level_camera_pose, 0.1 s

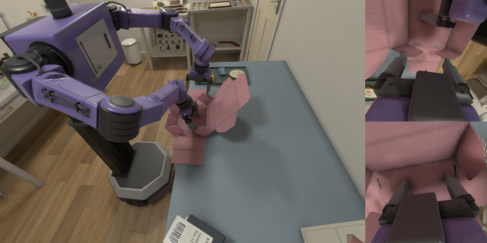R 3 604 552, 35 94 -4, -12 0 -99, 94. L 21 525 692, -17 98 2, -98 -17 13, 94. Base. Camera 623, -7 73 68, 99 10 0
R501651388535594496488500401094 L505631423483598502402483513094 B500500500

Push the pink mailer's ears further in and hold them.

R501654388534594496488500401094 L501633424476597503404476513094
